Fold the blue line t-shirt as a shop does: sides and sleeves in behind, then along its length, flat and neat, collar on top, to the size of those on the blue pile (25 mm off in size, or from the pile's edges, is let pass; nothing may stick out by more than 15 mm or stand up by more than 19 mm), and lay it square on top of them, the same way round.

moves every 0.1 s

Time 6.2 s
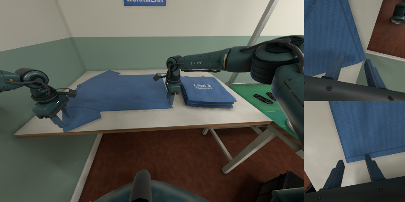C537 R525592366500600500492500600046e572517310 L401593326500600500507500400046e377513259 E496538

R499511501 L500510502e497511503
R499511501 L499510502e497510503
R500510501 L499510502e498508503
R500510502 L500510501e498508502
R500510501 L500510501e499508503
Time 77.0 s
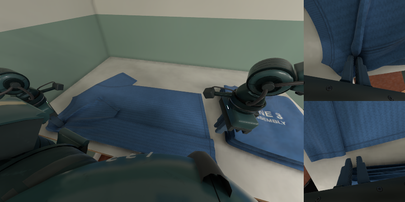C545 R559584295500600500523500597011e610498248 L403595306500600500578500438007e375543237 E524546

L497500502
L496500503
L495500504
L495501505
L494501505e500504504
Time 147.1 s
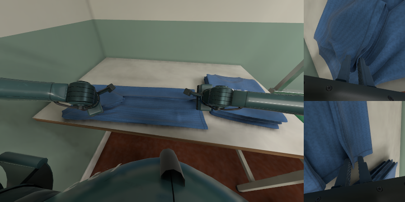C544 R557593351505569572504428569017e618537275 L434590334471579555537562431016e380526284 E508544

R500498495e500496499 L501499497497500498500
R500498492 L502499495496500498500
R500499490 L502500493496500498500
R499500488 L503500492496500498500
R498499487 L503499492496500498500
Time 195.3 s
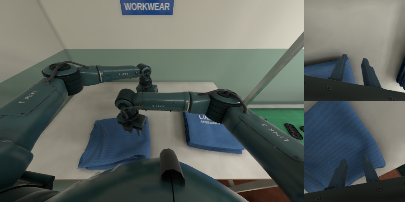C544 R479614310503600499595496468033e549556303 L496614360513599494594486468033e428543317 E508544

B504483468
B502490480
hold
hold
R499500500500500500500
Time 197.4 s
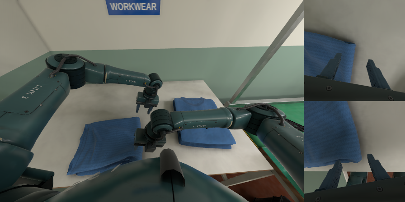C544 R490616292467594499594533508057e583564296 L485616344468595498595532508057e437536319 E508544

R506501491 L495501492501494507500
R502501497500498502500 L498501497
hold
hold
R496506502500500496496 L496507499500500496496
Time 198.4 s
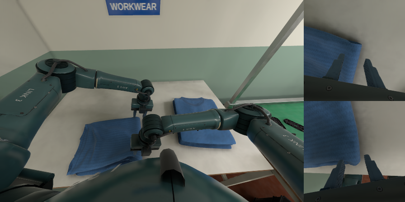C544 R487623291478598497597522514044e574565298 L479624341478597497596522514044e428540318 E508544

R499512501501500494500 L499512500500500494500
R500512500 L500511500500500497500
R501511500500500499500 L501510501
R501511500 L500510500
R500511500500500499500 L501510500500500499500
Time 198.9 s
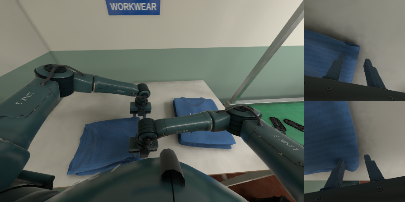C544 R487630291484599497598516514044e570567298 L479630341484599497598517514044e425544317 E508544

R500511500 L501509500
R500509500 L500508500501500499500
R501508500500501499500 L500507500
R501507500 L500506500
R500507500 L500506500
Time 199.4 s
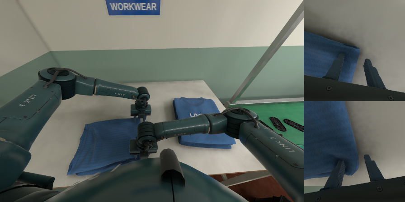C543 R487634291486599498598515513044e569569297 L479634341485599498598515514044e426546317 E508544

R500506500 L500506500
R500505500 L500505500
hold
hold
hold
R500502500 L500502500
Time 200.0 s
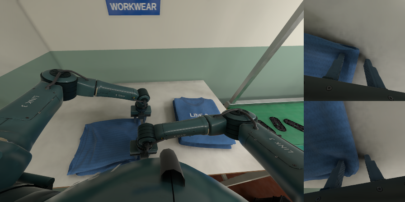C543 R487636291485599498598515513044e569570297 L479636341485599498598515514044e426547317 E508544

R500504500 L500503500
L500503500
hold
hold
R499502500500500501495 L499501500500500500495
R498502500500500501492 L498501500499500501491
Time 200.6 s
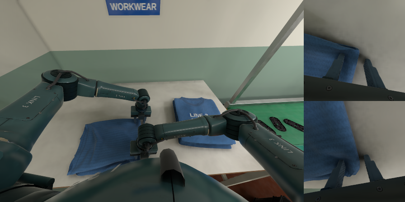C543 R486637291484599498598516513039e570571296 L479637341485599498598515514042e426548317 E508544

R498502500500500501500 L498501500
R498501500500500501496 L498501500500500501497
R498501500500500502500 L498501500500500501500
R499502500499500502496 L498501500500500502497
R499501500 L498501500
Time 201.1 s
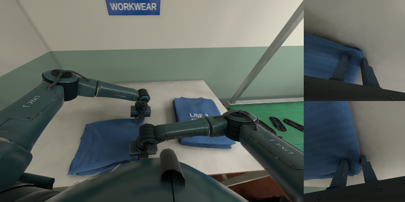C543 R485637291481598497597520513028e570572296 L478637341482598497597518514029e427547317 E508544

R499502500500500501497 L498500500500500502496
R498502500500500502500 L497501500499500502500
R499502500500500502496 L498501500499500502497
R499501500499500502500 L498501500500500502500
R498502500499500502496 L498501500500500503495
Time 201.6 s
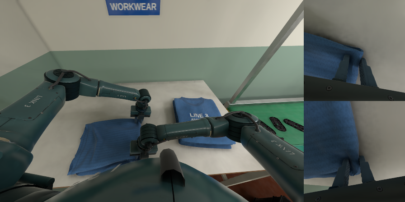C543 R484637291477597497596523513022e572572295 L477637341478598497597522514023e428547318 E508544

R498502500500500503500 L498501500500500503500
R499502500500500503496 L498501500499500504497
R498502500499500504500 L498500500499500504500
R498502499499500504500 L498501499499500504500
R499502499
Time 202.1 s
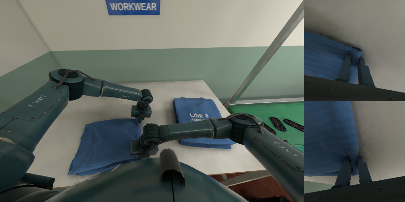C543 R483636291471596496595530513016e574573294 L476637341472596496595529513016e431547318 E508544

hold
hold
R500502500500500500492 L500500500500500500492
R500502500500500500492 L500500500500500500492
R500502500500500500492 L500501501500500500492
R500503500499500499495 L499501501500500500495
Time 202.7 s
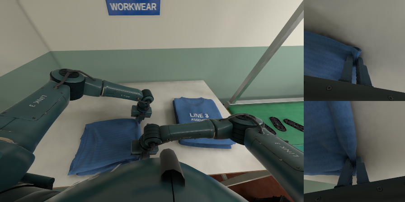C543 R483636291470595496594531513009e575574294 L476637341471596496595529513009e432547318 E508544

R501503500499500499495
R501504500
hold
hold
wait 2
R500499500500500501500e501497501 L499498500500500501500
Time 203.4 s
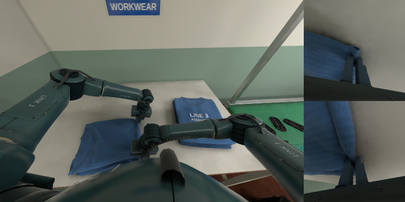C543 R483636291469595496594531513007e574574294 L476636341471596496595530514007e432547318 E508544

R500495500499500502500 L499493500500500503500
R500492500499500503500 L499490499499501504500
R499490500500500503500 L500488500499501504500
R498488499500500503500 L500487500500500504500
R498486499499500503500 L499486500500500503500e506489502
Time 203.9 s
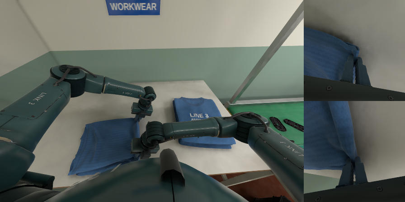C544 R483631290464593495592536513006e577572294 L476630340464593495592536513006e434544319 E508544

R499484500 L499485499
R499483500 L499483500
R498482500 L499481500
R497480499500500499500 L498480500
R497478499 L497479500
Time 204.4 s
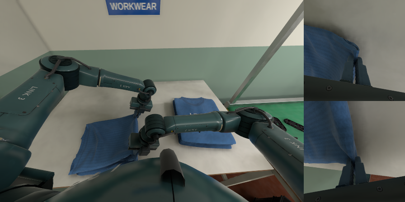C544 R482620290464593495592536513006e577568296 L475620340464593495592537513006e432538319 E508544

R496478500 L496478499500500499500
R496477499 L496476499
R496476499 L496476499
R496476499500500499500 L496476500
R495475500e492482507 L495475500500500499500
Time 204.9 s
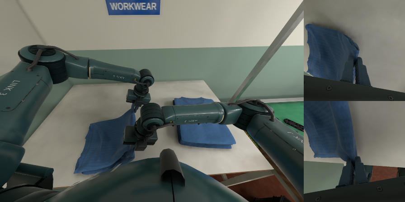C544 R479608290465594495593535513006e574562299 L473607340465594495593535513006e427531317 E508544

R495475499e493483506 L495475499
R495476499 L495476499
R496477499500500499500 L496477500
R496478500 L496478500500500499500
R497479500500500498500 L496479499500500498500
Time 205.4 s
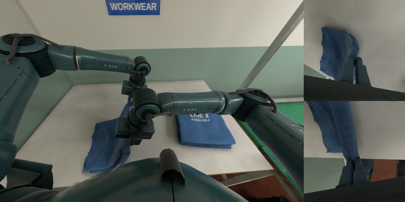C544 R477595290467594495593534513006e570554302 L470595340467594496593533513006e422524315 E508544

R497479499500500497500 L497479499500500497500
R497479499501500496500 L497479500500500496500
R497479500501500496500 L497479500500500496500
R497479499500500496500 L497479499501500496500
R497479499500500496500 L497479499501500497500
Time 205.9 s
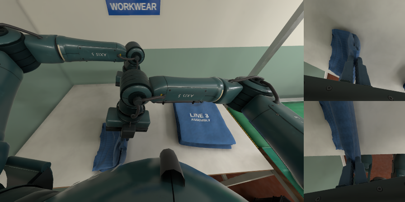C544 R476584289474596496595527513006e564545304 L469584339474596497596527513006e416520312 E508544

R497479499501500496500 L497479499500500497500
R497480499501500496500 L497480500500500496500
R497480500500500496500 L497480500500500496500
R497480500500500496500 L497480499501500496500
R498481500501500496500 L498481499501500496500
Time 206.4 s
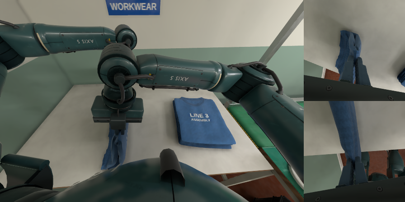C544 R474573289481598497597519514006e558536304 L467573339481598498597520513006e411516308 E508544

R498482499501500496500 L498481500500500496500
R499482499500500496500 L499482500500500496500
R499482500500500497500 L499483500501500496500
R499483500501500497500 L499483500501500497500e495492494
R500484499501500496500e494481497 L499484500500500497500e497492495
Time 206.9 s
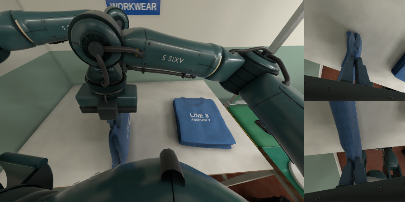C544 R474564289487599498598513514006e553529304 L467564339487599498598513513006e408513305 E508544

R500484499e495474495 L499484500500500497500
R499484500500500497500e496477495 L499484499500500497500
R500485500500500497500e496477494 L500485500501500497500
R500485500500500497500e496476493 L500485500501500496500
R500485500501500497500e496478493 L500485500500500496500
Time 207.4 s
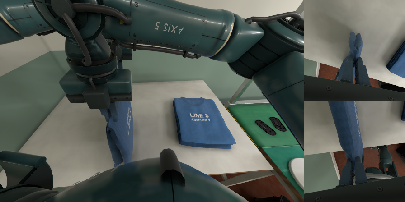C544 R473556289493600499599507514006e551516301 L466556339493600499599507514006e406510303 E508544

R500486499501500497500e495481493 L500486500500500497500
R500487500500500497500e495482493 L500486500500500497500
R500487500500500497500e495483492 L501486499500500497500
R501487500500500496500e495484492 L501487500501500497500
R501488500501500497500e496486493 L500489500501500497500
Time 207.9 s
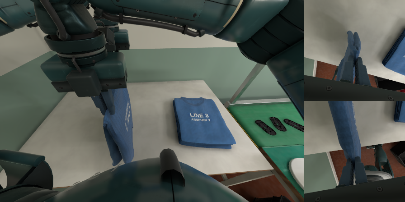C544 R474548289499600499599501514006e548506297 L467548339499600500599501514006e405508302 E508544

R500492500e498491496 L500493500
R500497499500500499500e499496498
hold
hold
L500499500
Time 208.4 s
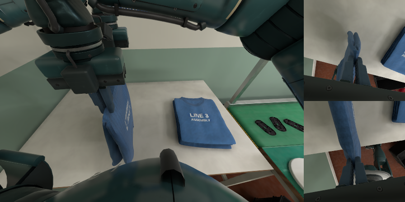C544 R474547289500600500599500514006e548504295 L467547339500600500599500514006e404508301 E508544

hold
hold
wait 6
R506496502501495498500e504493497 L497496500500495498500
R512491505501490497500e508486493 L494491499501490497500
R515489505501489496500e510487494 L493489499502489496500
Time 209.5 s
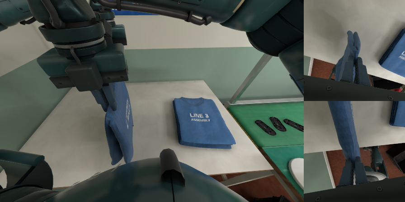C544 R476545290502600501598498521006e549501294 L465545339502600501598498521006e403508300 E508544

R515489505501489496500e509488494 L494490499501489496500
R515490506502488496500e509487493 L495491500501488496500
R515491507502488496500e509490494 L496491500501488496500
R515492507501488496500e510490493 L497492499501488496500
R515493507501489496500e510489492 L497493500501488497500
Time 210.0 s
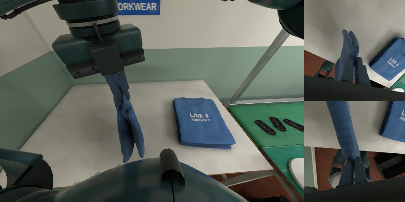C544 R484540294508600504591491541006e554495291 L463540339509600504591490541006e399507296 E508544

R515494508502489496500e510491494 L498494500502489497500
R516495508502488496500e511491494 L499495500502489496500
R516496509502488496500e512490492 L500496501502489496500
R517496510503489496500e512493494 L501496501503489497500
R517496511504490496500e512497497 L502496501504489496500
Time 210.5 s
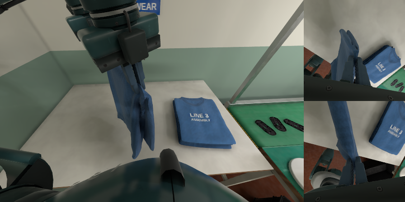C544 R493537298514598511579483559006e560490287 L463537339513599511579483559006e396507294 E508544

R517497513504490496500e512494494 L503496501504489496500
R517497515504489496500e513491491 L503497502504489496500
R517496515504489496500e513494493 L503497502504489496500
R517497516504489496500 L504497501504489496500
R517498516505489496500 L504498501504489496500
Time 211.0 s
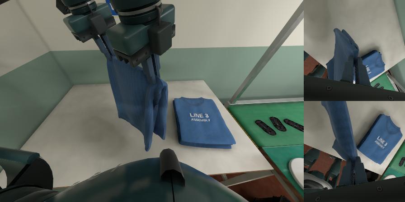C543 R502536306517596521564473572006e567488285 L464536340517596521564473572006e394506292 E508544

R517498517505489496500 L505498502504489496500
R516498518504490496500 L505498502504489496500
R515498517504490496500 L505498502504490497500
R515498517504489496500 L504499503504490497500
R515499517505490496500 L505499503505490497500
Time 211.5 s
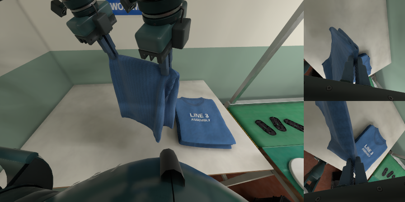C544 R510535316518593532547463581006e574490285 L467535341518593532547464580006e393505290 E508544

R514499518506492497500 L505499503506491497500
R513499518506492498500 L505499504506492498500
R513499519506492498500 L505499505506492498500
R513499519506492498500 L507499506506492498500
R513499519506492498500 L507499506506492498500
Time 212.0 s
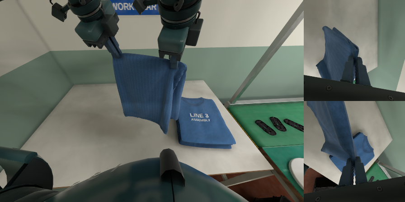C544 R518535326516588544532453582006e582493284 L470534343516588544532453582006e394504290 E508544

R512498520506492498500 L507499507506492498500
R512499520507492497500 L508499507507492497500
R511499520507492497500 L508499508507492498500
R511499521506492498500 L508499508506491498500
R511499521506492498500 L509499508506491498500
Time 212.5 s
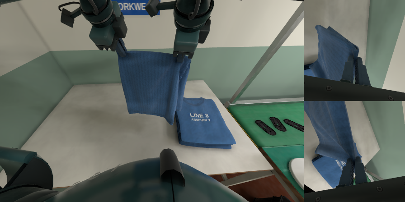C543 R524534337512582556518443580006e589496284 L474534347511582556518443580006e398502292 E508544

R510499520506492498500 L509499508506493498500e510492503
R506499512 L506499505504496498500
L501499501501498499500
hold
R500500500
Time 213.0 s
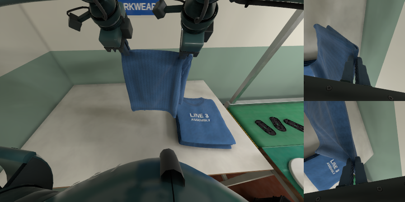C544 R527534342509579561511439578006e592498283 L477534350509579561511438578006e401500293 E508544

hold
B500499500
L500500500 B499496501
B498491502
R501499499501499500500 B497486503
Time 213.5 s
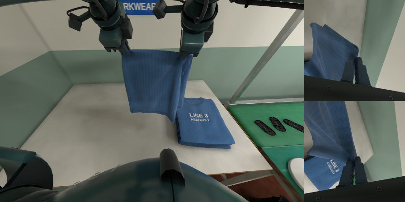C544 R527534342509579561511439578006e592498283 L477534350509579561511438578006e401500293 E508544

B496481504
B495476505
B494473506
B494470506
R500500500 B493467507
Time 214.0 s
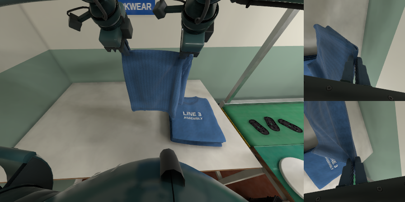C544 R527534342509578561511438578006e594498283 L477534350509579561511438578006e402500292 E508544

B493465508
B493464508
B493463508
B492462508
B492463507
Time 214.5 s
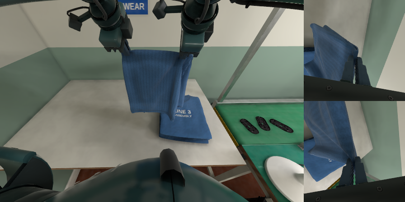C544 R527534342509578561511438578006e594498283 L477534350509579561511438578006e403500292 E508544

B493465507
B493467507
B494469507
B494472506
B495475505
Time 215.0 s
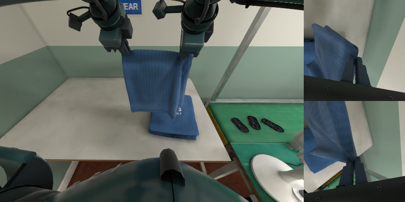C543 R526534342509578561511438578006e592498283 L477534350509579561511438578006e401500293 E508544

B496479504
B497484504
B497489503
B498494501
hold
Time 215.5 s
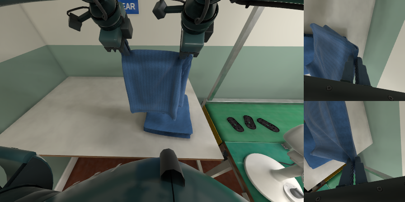C543 R526534342509578561511438578006e592498283 L477534350509579561511438578006e401500293 E508544

hold
hold
hold
hold
hold
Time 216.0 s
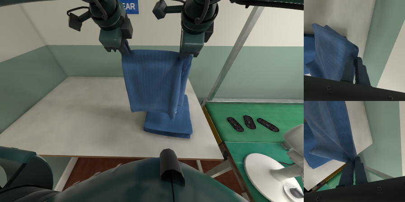C543 R527534342509578561511438578006e592498283 L477534350509579561511438578006e401500293 E508544

hold
hold
hold
hold
hold
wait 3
